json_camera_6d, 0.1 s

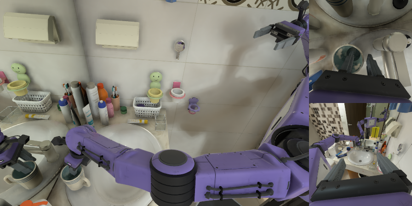R 457 -256 608, -92 38 -12, -37 -71 61, 94. L -318 262 620, -38 71 59, 34 -49 80, 39. Camera 684, 7 -79 -61
{"right": {"position": [0.457, -0.256, 0.608], "rotation": [-0.147, -0.601, -0.786, -0.366, -0.705, 0.608], "gripper": 0.094}, "left": {"position": [-0.318, 0.262, 0.620], "rotation": [-0.863, -0.503, 0.056, 0.339, -0.492, 0.802], "gripper": 0.039}}

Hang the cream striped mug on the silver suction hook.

{"right": {"position": [0.457, -0.256, 0.608], "rotation": [-0.146, -0.601, -0.786, -0.366, -0.705, 0.607], "gripper": 0.094}, "left": {"position": [-0.318, 0.263, 0.621], "rotation": [-0.862, -0.504, 0.055, 0.339, -0.492, 0.802], "gripper": 0.000}}
